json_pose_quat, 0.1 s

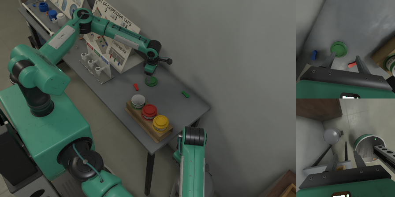R 404 -397 200, 1 1 -100, -100 0 -1, 51. L 661 123 78, 1 1 -100, -87 -50 -1, 68. Base. Camera -11 -630 1189, 40 46 -79, 78 -62 4
{"right": {"position": [0.404, -0.397, 0.200], "rotation": [0.005, -0.708, 0.706, 0.001], "gripper": 0.051}, "left": {"position": [0.661, 0.123, 0.078], "rotation": [0.004, -0.865, 0.501, -0.001], "gripper": 0.068}, "base": [0.000, 0.000, 0.000]}

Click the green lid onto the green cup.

{"right": {"position": [0.404, -0.398, 0.200], "rotation": [0.005, -0.708, 0.706, 0.000]}, "left": {"position": [0.679, 0.145, 0.065], "rotation": [0.006, -0.865, 0.501, -0.003]}}
